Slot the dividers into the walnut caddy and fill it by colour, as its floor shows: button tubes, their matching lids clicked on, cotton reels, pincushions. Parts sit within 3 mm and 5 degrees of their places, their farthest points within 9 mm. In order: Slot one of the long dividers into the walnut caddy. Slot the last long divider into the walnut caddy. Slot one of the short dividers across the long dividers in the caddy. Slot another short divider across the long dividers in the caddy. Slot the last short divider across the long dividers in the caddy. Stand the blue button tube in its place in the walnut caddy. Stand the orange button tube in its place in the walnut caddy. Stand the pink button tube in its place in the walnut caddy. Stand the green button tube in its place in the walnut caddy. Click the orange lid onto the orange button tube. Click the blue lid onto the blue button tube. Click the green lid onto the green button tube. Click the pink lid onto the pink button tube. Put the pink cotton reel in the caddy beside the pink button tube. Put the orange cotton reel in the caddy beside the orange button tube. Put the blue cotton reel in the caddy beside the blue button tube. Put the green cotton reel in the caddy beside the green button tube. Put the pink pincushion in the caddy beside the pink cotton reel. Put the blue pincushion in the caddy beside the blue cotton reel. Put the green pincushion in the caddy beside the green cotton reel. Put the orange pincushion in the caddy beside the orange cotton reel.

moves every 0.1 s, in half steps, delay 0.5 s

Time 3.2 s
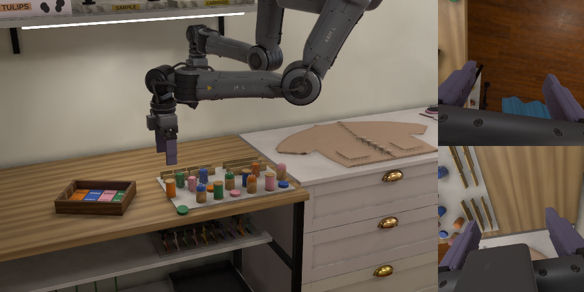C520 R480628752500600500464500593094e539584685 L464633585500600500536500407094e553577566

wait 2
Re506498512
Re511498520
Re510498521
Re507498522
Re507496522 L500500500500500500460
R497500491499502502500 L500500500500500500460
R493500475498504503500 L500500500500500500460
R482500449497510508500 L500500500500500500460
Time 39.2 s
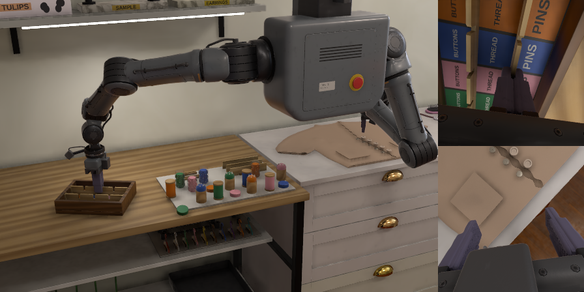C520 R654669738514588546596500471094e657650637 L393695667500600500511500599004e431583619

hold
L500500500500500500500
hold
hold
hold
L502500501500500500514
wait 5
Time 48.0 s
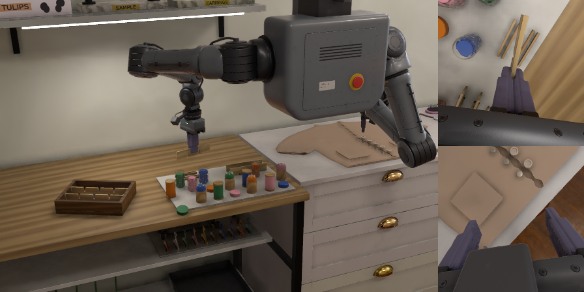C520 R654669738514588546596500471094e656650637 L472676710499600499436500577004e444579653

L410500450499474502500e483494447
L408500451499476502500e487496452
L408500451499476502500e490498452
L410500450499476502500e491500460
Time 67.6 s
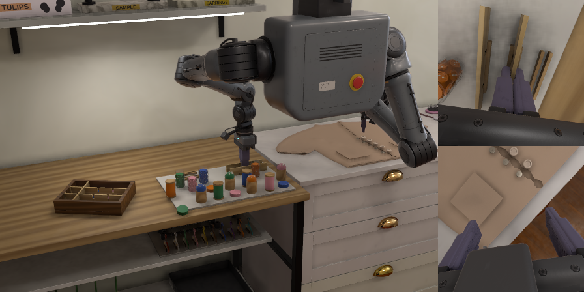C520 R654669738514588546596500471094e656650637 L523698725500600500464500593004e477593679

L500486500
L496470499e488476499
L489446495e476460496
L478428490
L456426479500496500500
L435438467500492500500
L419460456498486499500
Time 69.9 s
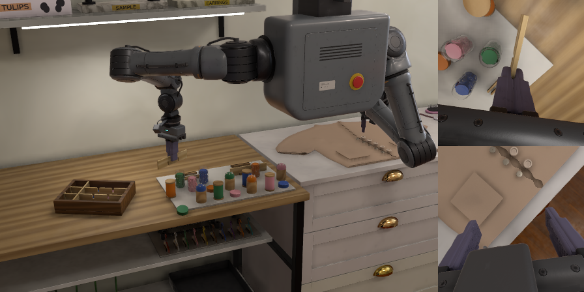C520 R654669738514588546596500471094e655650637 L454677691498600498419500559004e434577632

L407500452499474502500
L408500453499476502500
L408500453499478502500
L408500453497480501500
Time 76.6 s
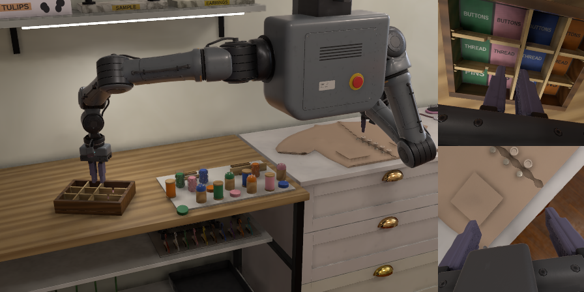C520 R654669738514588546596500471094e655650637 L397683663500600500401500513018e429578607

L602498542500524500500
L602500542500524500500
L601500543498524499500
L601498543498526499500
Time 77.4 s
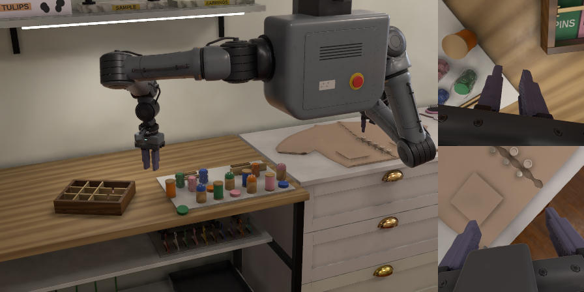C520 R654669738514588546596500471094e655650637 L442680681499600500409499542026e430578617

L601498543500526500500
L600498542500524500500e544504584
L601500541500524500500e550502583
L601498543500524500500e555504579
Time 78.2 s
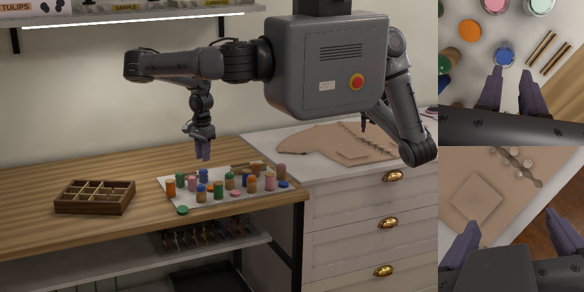C520 R654669738514588545596500470094e656650637 L487679699499600500433499574026e442581650

Re500500500 L598500541500518500500e586482565
L590500538501516498500e580496550
L575504532501512498500
L547514520500508500500
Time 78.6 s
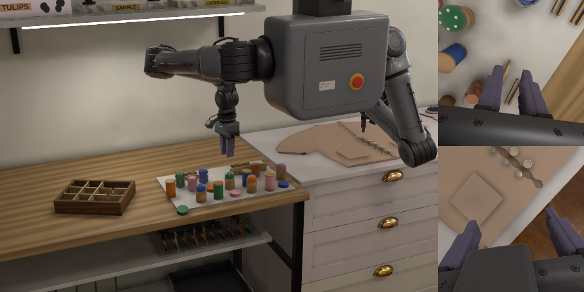C520 R654669738515588546596500470094e656650637 L509679708499600500447499585026e456582667

L523520509500506500500
L506516502
hold
hold
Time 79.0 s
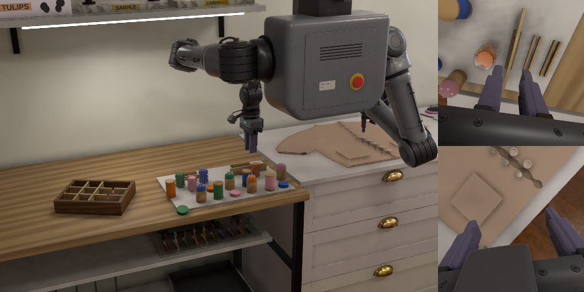C520 R654668738515588546596499470094e656650637 L531679717500600500460500592026e475580681

hold
hold
L500510500
L499522502
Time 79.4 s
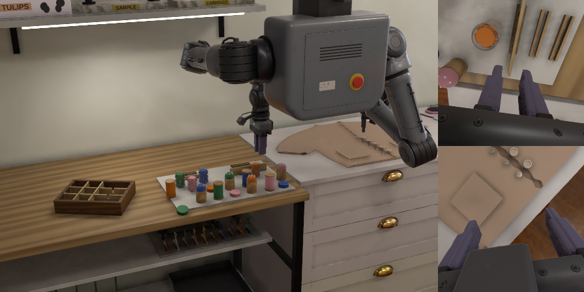C520 R654669738514588546596500471094e656650637 L538682720500600500464500593026e482583684

L500538500
L500550500
L500550500
L500544500
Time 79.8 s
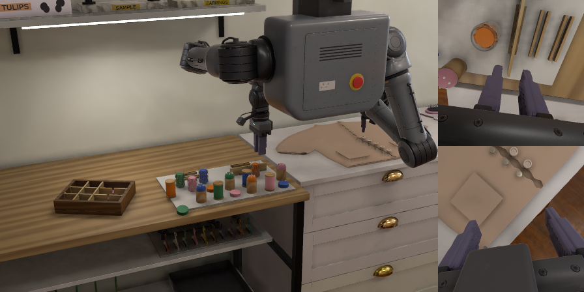C520 R654669738514588546596500471094e656650637 L538682720500600500464500593026e482583684

L500532500
L500522500
L500510500
hold
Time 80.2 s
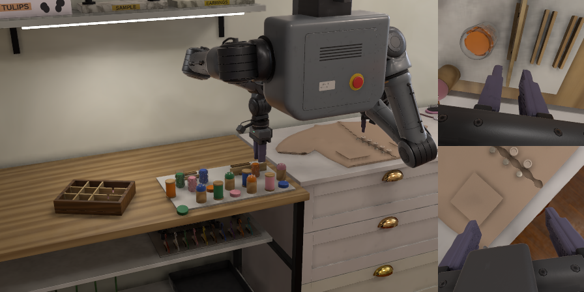C520 R654669738514588546596500471094e656650637 L538691720500600500464500593026e484587683

hold
L500500500501500498474
hold
hold
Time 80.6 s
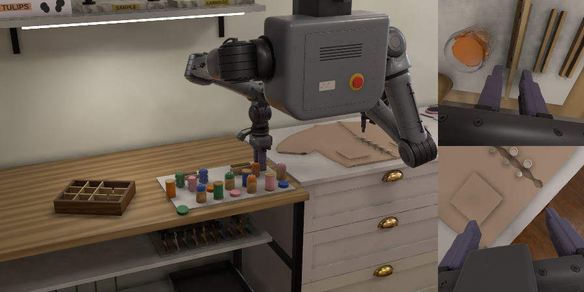C520 R654669738514588546596500471094e656650637 L538698720500600500464500593026e486592683

hold
hold
hold
hold
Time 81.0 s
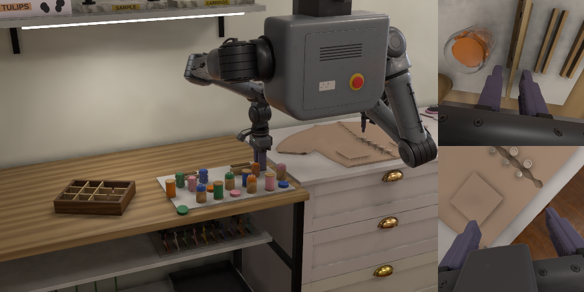C520 R654669738514588546596500471094e656650637 L538698720501600500464500593026e485592683

hold
hold
hold
hold
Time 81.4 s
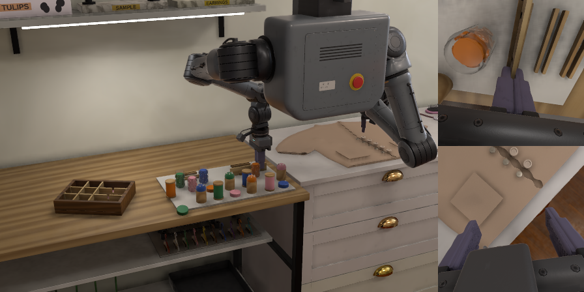C520 R654669738514588546596500471094e656650637 L538698720501600500464500593004e485592683

hold
L500486500
L497468501
L488444496e478462500
L474424489e463448494
Re500500500 L449426479499494502500e442450482
L427440472499488502500e428460467
L412462466497484501500e420470454
L402482462497482501500
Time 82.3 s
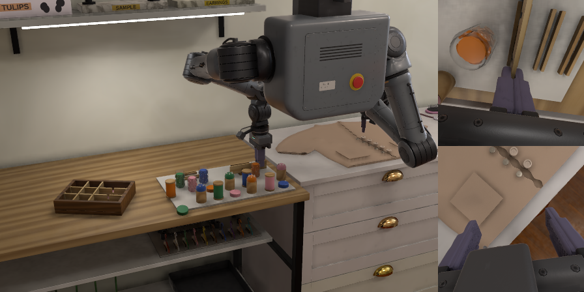C520 R654669738514588546596500471094e656650637 L538694720501600501464500593004e484591683

L401496460499478502500
L401502460499476502500
L398502461499474502500
L398502461499472502500e438488428
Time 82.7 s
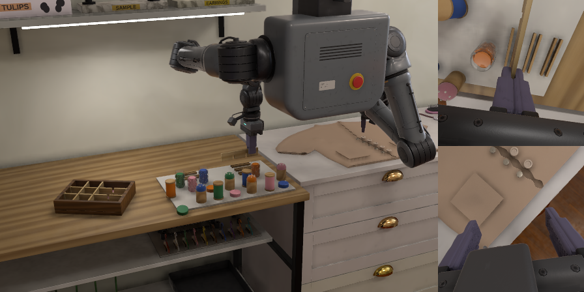C520 R654669738514588546596500470094e655650637 L527679716500600501460499592004e472580679

L399500459499472502500
L401500460499472502500
L401502460497472501500
L401500460497470501500
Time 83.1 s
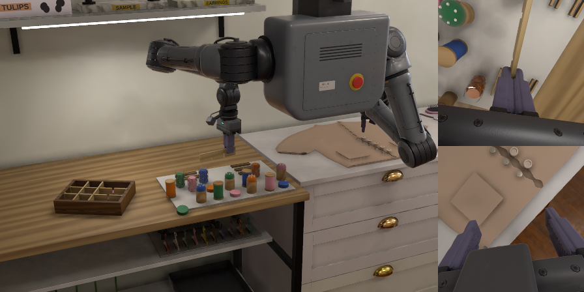C520 R654669738514588546596500471094e656650637 L505677708499600500446500584004e454578666

L400500462499470502500e469490430
L398500461499470502500
L399500459498472503500
L401500460498472503500
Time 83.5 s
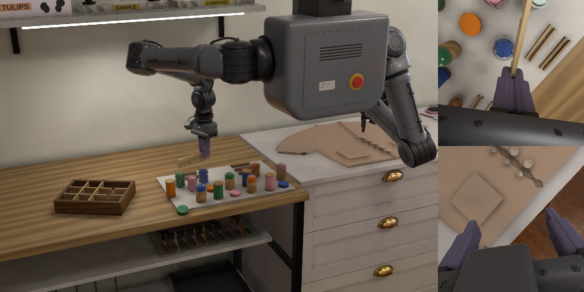C520 R654669738514588546596500471094e656650637 L483677700499600499429500570004e442576650

L401500463497472501500
L400500462498472499500e490494452
L399500459499474502500e491494460
L401500460499476502500e494496467
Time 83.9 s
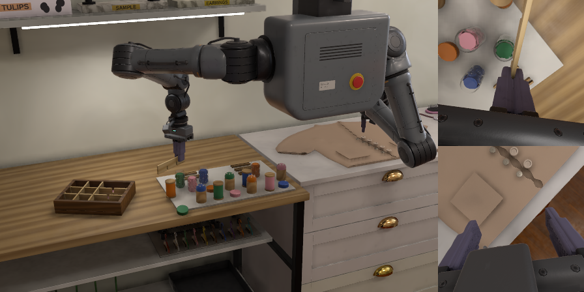C520 R654669738514588546596500471094e655650637 L460677691499600497415500552004e434575634

L401502460499478502500
L402504462499480502500
L416514466499486502500
L435526474500490500500
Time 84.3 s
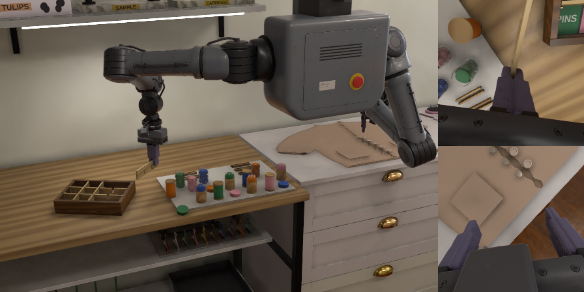C520 R654669738514588546596500471094e656650637 L438677683499600495405501533004e431574622

L463532487
L486530495
L497518501
hold
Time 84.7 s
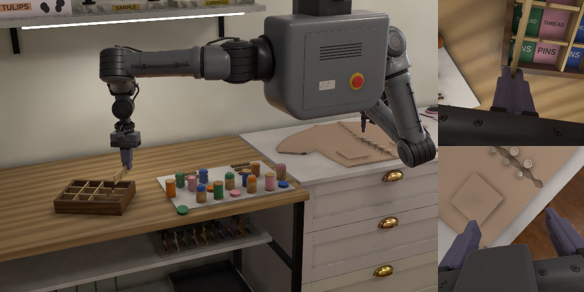C520 R654669738514588546596500471094e655650637 L416678674499600494401500516004e430574615

hold
L500500500
hold
hold
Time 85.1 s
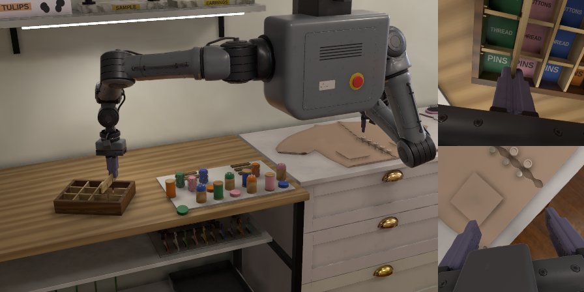C520 R654669738514588546596500471094e655650637 L406684671500600494401501511004e430577616

hold
L500502500
L502506501
L503508499
L503510499
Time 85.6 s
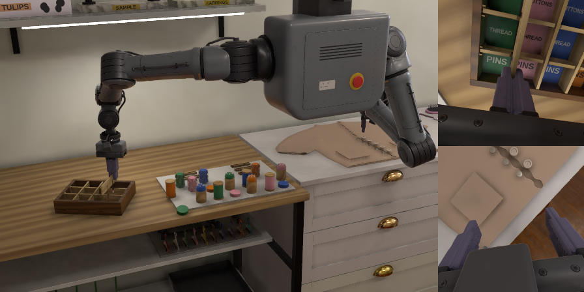C520 R654669738514588546596500471094e655650637 L406685671500600494401500512004e430578617

L502510501
L502510501
L501510503
L501510503
L499510504
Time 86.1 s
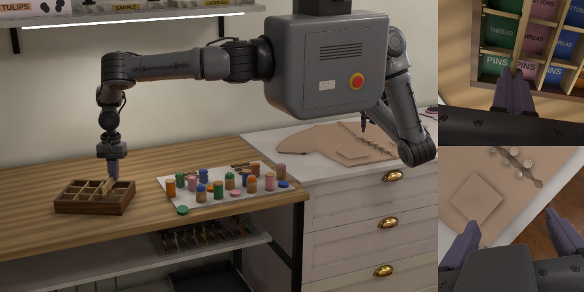C520 R654669738514588546596500471094e655650637 L407686671500600494401500512004e430578617

L499510504
L502510501504500501500
L501510498510500500500
L501512498511500498500
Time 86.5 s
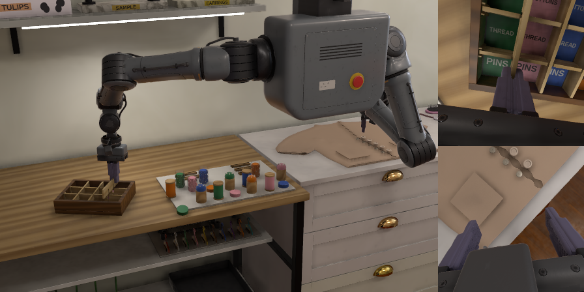C520 R654669738514588546596500471094e655650637 L407688671500600494401500512004e430579618

L501514498508500498500
L502518501
L503520499
L503518499
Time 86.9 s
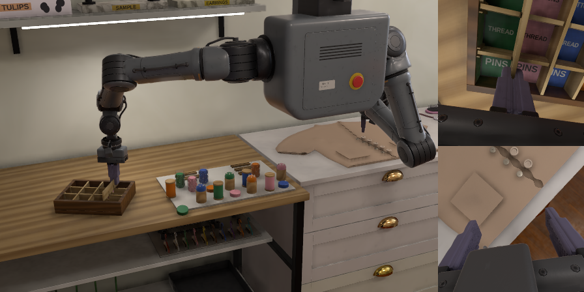C520 R654669738514588546596500471094e655650637 L407690672499600496401500511004e431580618

L500518500
L500518500
L500518500
L503518499
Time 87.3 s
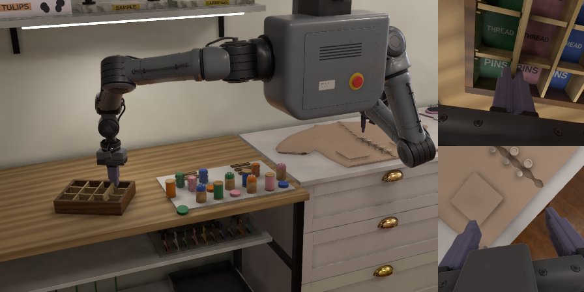C520 R654669738514588546596500470094e655650637 L407692672500600499401500511004e430581615

L503518499
L503516499
hold
hold
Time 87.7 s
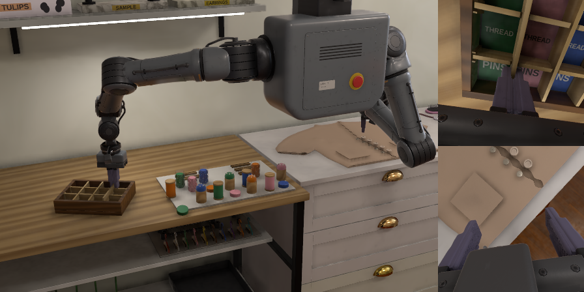C520 R654669738514588546596500471094e655650637 L406694672500600499401500511004e431582616

hold
hold
hold
L503500499500500500500
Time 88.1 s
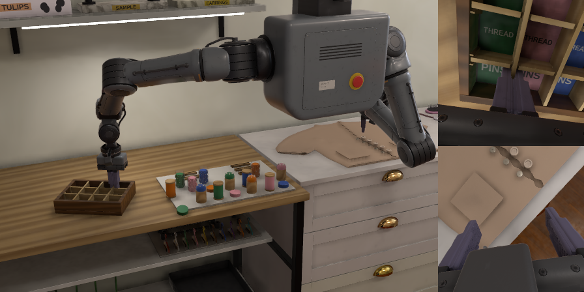C520 R654669738514588546596500471094e655650637 L406696672500600500401500511004e431583617

hold
hold
hold
L500500500500500500514
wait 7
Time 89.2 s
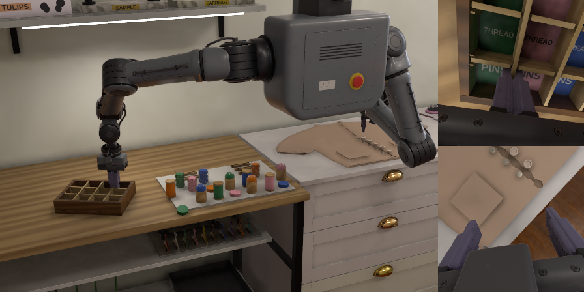C520 R654669738514588546596500471094e655650637 L406696672500600500401500511004e431583617

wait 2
L502490501503500499500
L503476499
L506450499503500499500
L517430504501500498532
L544438514500504500500
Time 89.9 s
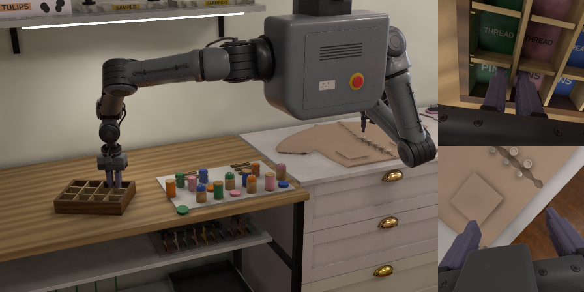C520 R654669738514588546596500471094e655650637 L406696672500600500401500511018e431583617

L572460523500510500500
L593480531500516500500
L600490531498518499500e501494520
L603496530498520499500e501494530
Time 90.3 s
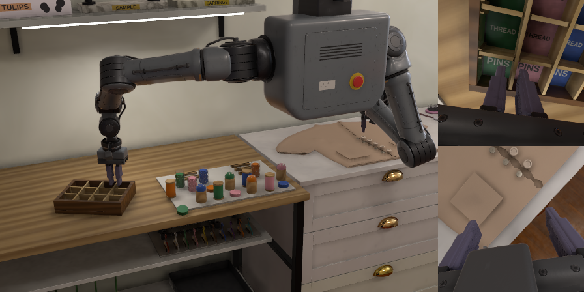C520 R654669738514588546596500471094e655650637 L408688672500600502401500511018e430580613

L602496532500522500500
L604496533500524500500
L602496532498524499500
L602496532498524499500
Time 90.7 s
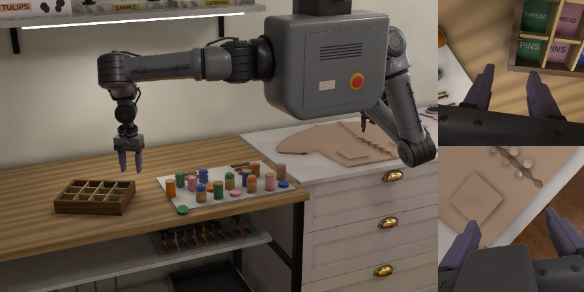C520 R654669738514588546596500471094e655650637 L425680677500600502402500520050e429577610

L602496532500522500500e513498562
L602496532500522500500
L599496532500520500500
L590498528500516500500
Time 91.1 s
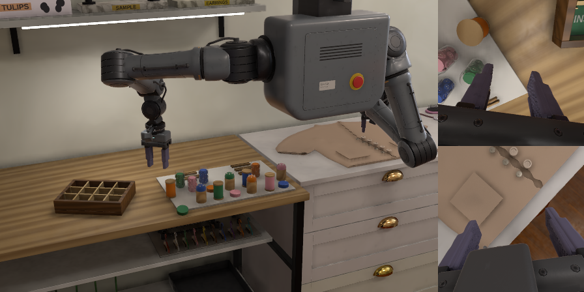C520 R654669738514588546596500470094e656650637 L447679683500600501407500536050e430577618

L574502522500512500500
L547514513498508499500
L520522506498506499500
L504514501
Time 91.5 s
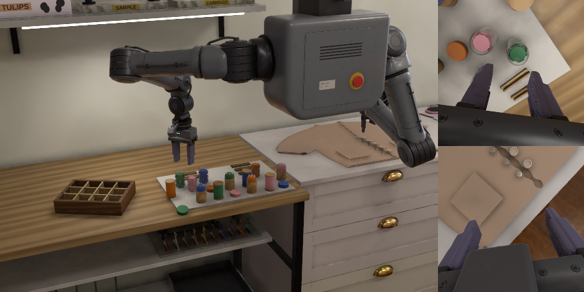C520 R654669738514588546596500471094e655650637 L470678690500600501415500552050e434577632

L500504500
hold
hold
hold
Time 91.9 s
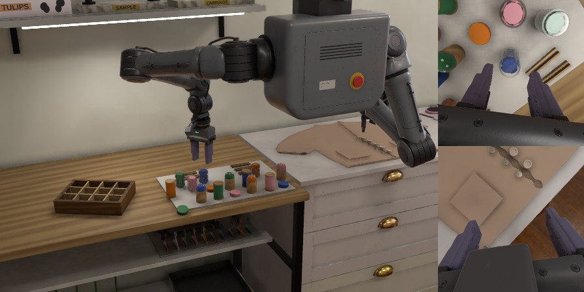C520 R654668738515588546596500471094e655650637 L484680694500600500419500559050e439580644

L498510499
L498522499
L500536500
L502540501e505516506
L500534500e504510505
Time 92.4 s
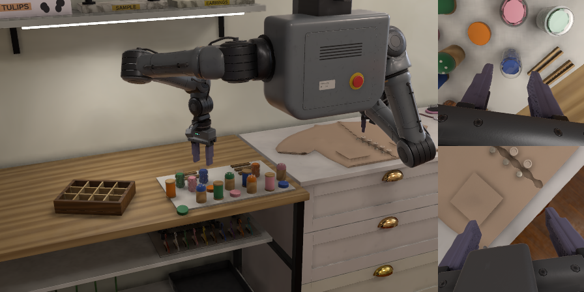C520 R654669738514588546596500471094e655650637 L484681694500600500420500560050e439581645

L500524500
L500512500
hold
hold
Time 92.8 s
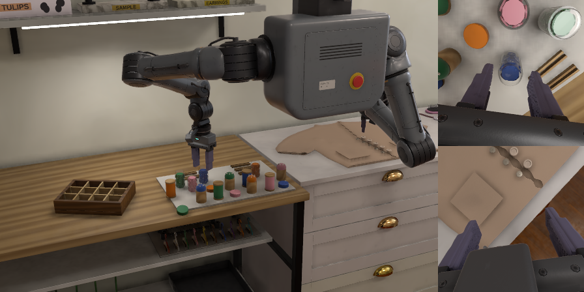C520 R654669738514588546596500470094e655650637 L484687694500600500420500560050e440583645

L500500500501500498482
hold
hold
hold
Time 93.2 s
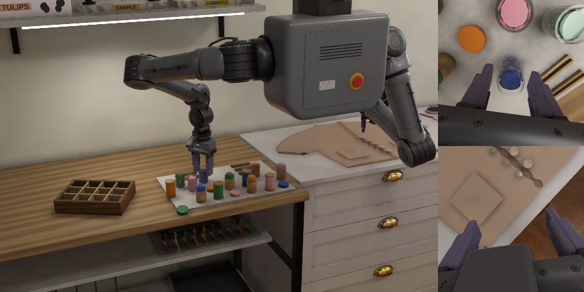C520 R654669738514588546596500471094e655650637 L484691694500600500420500560050e441586646

hold
hold
L500500500500500500496
hold
hold
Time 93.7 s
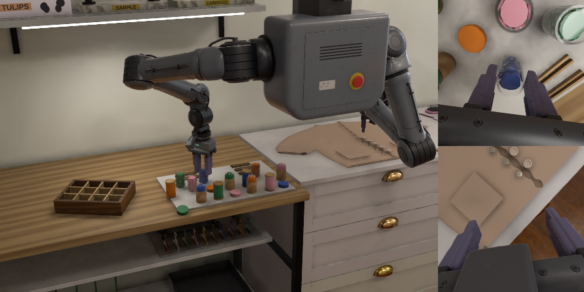C520 R654669738514588546596500471094e655650637 L484691694501600501420500560035e441586646

hold
L500488500
L498472499
L489446495
L477428491
L456428479
L436438470
L420460461e474470429
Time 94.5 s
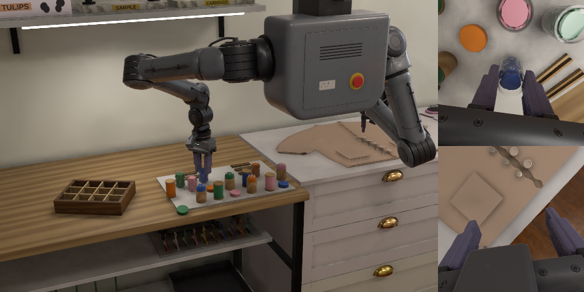C520 R654669738514588546596500471094e655650637 L484689694501600501420500560035e440585646

L410482457e477478421
L409494456
L409500456
L409504456
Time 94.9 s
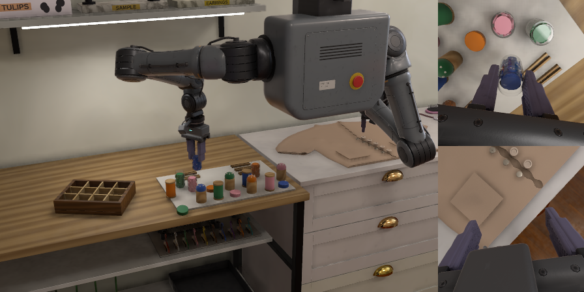C520 R654668738514588546596500471094e655650637 L477675691501600501420500560035e436578639

L407504455
L407502455
L407502455
L409502456
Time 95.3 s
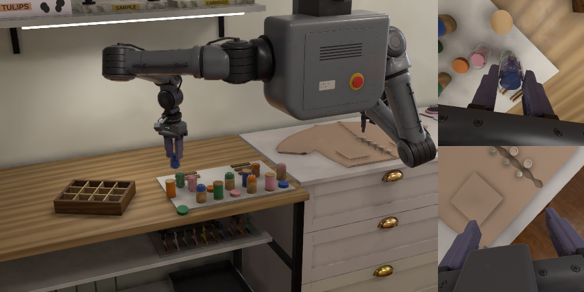C520 R654669738514588546596500471094e655650637 L457671682501600501420500560035e431573621

L409502456
L408502458e502492470
L406502457
L408500458
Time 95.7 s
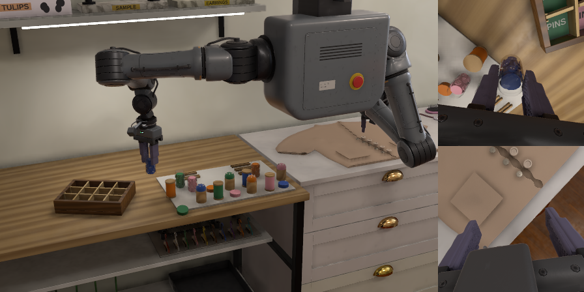C520 R654669738514588546596500471094e655650637 L436671672501600501420501560035e429574606

L410502455
L409502456
L409504459
L423512464
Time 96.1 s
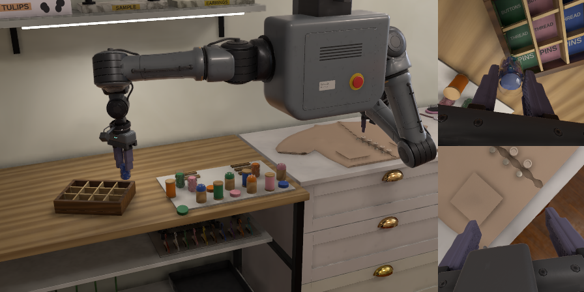C520 R654669738514588546596500470094e656650637 L416672663501600501420501560035e430573598

L442522472
L467528484
L486528495
L496518499
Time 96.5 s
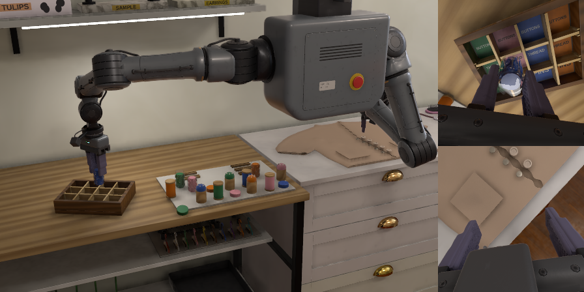C520 R654669738514588546596500471094e656650637 L395672653501600501420501560035e430573595

hold
hold
hold
hold
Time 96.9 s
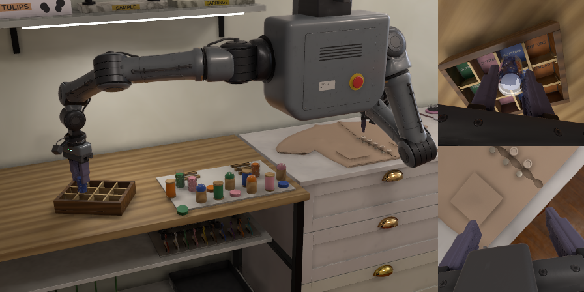C520 R654669738514588546596500471094e656650637 L384677648501600501420501560035e429575600

L500514500499500502500
L500528500
L502538501
L502540501
L500534500
